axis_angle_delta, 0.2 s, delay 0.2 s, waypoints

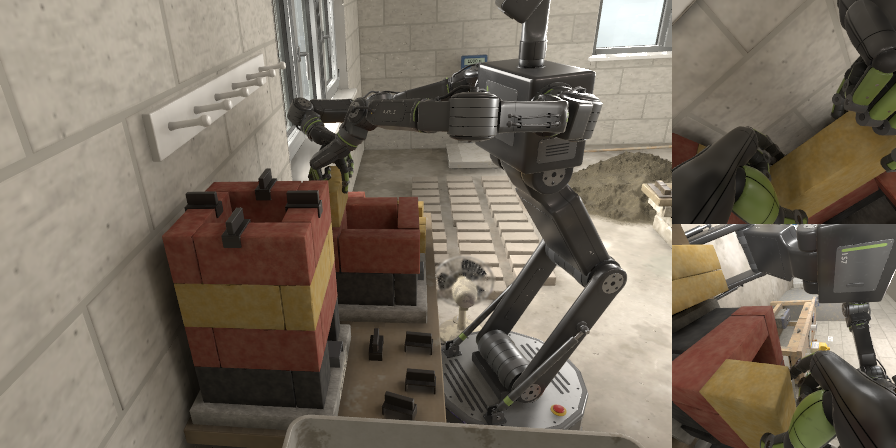R 539 -91 326, 23 68 -70, -94 34 2, 45, tips 15 6 124, 16 89 126, 7 44 65, -10 42 58, -22 41 52. L 577 14 327, -1 -2 -100, -94 35 0, 44, tips 14 -6 125, 14 -86 126, 6 -44 65, -10 -42 57, -22 -41 52. Base. Camera 778 1197 813, -16 -88 -44, -98 21 -7

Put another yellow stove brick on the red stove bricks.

right position: 0.0 0.0 1.0; rotation: -0.69 0.70 0.15 0.1; gripper: 4.4; thumb: 0.0 0.0 0.0; index: -0.1 -0.2 0.0; middle: 0.0 -0.1 0.8; ring: 0.0 -0.1 0.6; little: 0.1 -0.1 0.5
left position: 0.0 0.0 1.0; rotation: 0.47 0.88 -0.04 0.1; gripper: 4.5; thumb: 0.1 -0.1 0.0; index: 0.1 -0.1 0.0; middle: 0.0 0.1 0.9; ring: 0.0 0.1 0.6; little: 0.1 0.1 0.4
base: 0.0 0.0 0.0
